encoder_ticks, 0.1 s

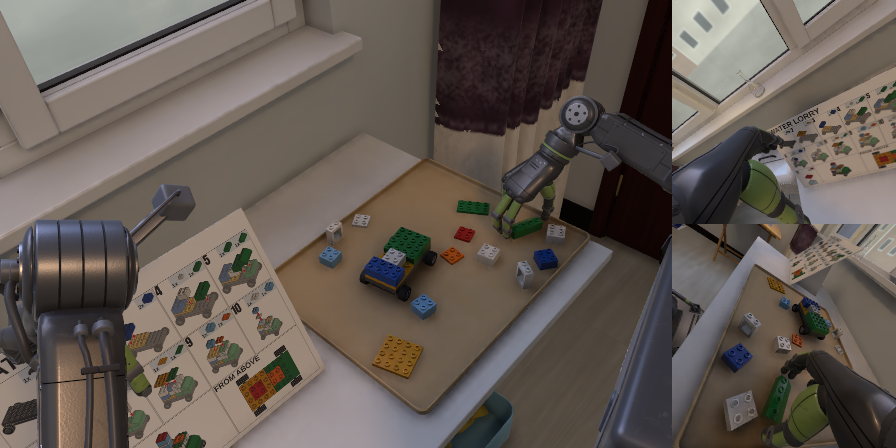R joints -15 53 30 90 89 -88 -70, 328 -487 26, -1 1 -100, 58 82 0, 77, tips 15 1 124, 24 93 125, 6 93 125, -10 40 66, -21 39 60. L joints 95 48 -59 97 70 -98 42, 532 247 366, 0 0 -100, -100 0 0, 96, tips 15 12 123, 21 -106 124, 4 -106 125, -13 -107 122, -28 -104 102. Torso joints 372. Base. Camera 116 385 835, 45 -59 -67, -84 -53 -9
1879,2648,2385,3072,3058,1052,1250,77,15,1,124,24,93,125,6,93,125,-10,40,66,-21,39,60,3126,2596,1372,3152,2843,938,2525,96,15,12,123,21,-106,124,4,-106,125,-13,-107,122,-28,-104,102,372,0,0,2048

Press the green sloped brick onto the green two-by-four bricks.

1879,2644,2383,3071,3054,1056,1246,77,15,1,124,24,94,125,6,93,125,-10,40,65,-21,39,60,3126,2596,1372,3152,2843,938,2525,96,15,12,123,21,-106,124,4,-106,125,-13,-107,122,-28,-104,102,372,0,0,2048
